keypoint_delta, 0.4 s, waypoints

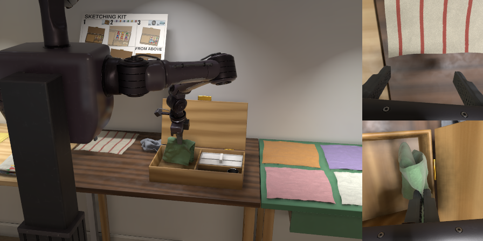R -12 696 1544, 5 95 30, 18 -31 93, 3. L -458 722 1666, 3 98 17, 94 4 -34, 98. Base. Camera 814, 0 36 93, 100 1 0

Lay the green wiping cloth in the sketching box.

R487559427504493522502493513 L500500500500500499500500499 B500500500
